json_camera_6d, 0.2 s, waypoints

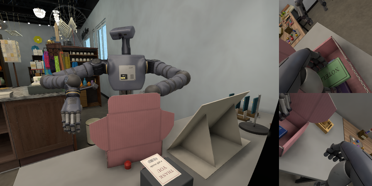R -282 153 612, 0 98 21, 31 20 -93, 67, tips 15 5 124, 21 87 125, 4 88 125, -12 88 121, -27 90 109. L -45 194 626, 0 98 22, 95 -7 30, 54, tips 15 -9 124, 21 -77 125, 4 -77 125, -12 -77 121, -28 -73 109. Base. Camera 1262, 0 -98 -21
{"right": {"position": [-0.282, 0.153, 0.612], "rotation": [0.951, -0.070, 0.301, 0.309, 0.202, -0.929], "gripper": 0.067, "thumb": [0.015, 0.005, 0.124], "index": [0.021, 0.087, 0.125], "middle": [0.004, 0.088, 0.125], "ring": [-0.012, 0.088, 0.121], "little": [-0.027, 0.090, 0.109]}, "left": {"position": [-0.045, 0.194, 0.626], "rotation": [-0.308, -0.204, 0.929, 0.951, -0.069, 0.300], "gripper": 0.054, "thumb": [0.015, -0.009, 0.124], "index": [0.021, -0.077, 0.125], "middle": [0.004, -0.077, 0.125], "ring": [-0.012, -0.077, 0.121], "little": [-0.028, -0.073, 0.109]}, "base": [0.000, 0.000, 0.000]}

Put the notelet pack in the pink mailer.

{"right": {"position": [-0.281, 0.153, 0.612], "rotation": [0.951, -0.070, 0.301, 0.309, 0.201, -0.929], "gripper": 0.068, "thumb": [0.015, 0.006, 0.124], "index": [0.021, 0.087, 0.125], "middle": [0.004, 0.088, 0.125], "ring": [-0.012, 0.088, 0.121], "little": [-0.027, 0.091, 0.109]}, "left": {"position": [-0.045, 0.217, 0.630], "rotation": [-0.308, -0.203, 0.930, 0.951, -0.069, 0.300], "gripper": 0.039, "thumb": [0.015, -0.022, 0.124], "index": [0.021, -0.070, 0.124], "middle": [0.004, -0.073, 0.125], "ring": [-0.012, -0.076, 0.121], "little": [-0.028, -0.073, 0.109]}, "base": [0.000, 0.000, 0.000]}
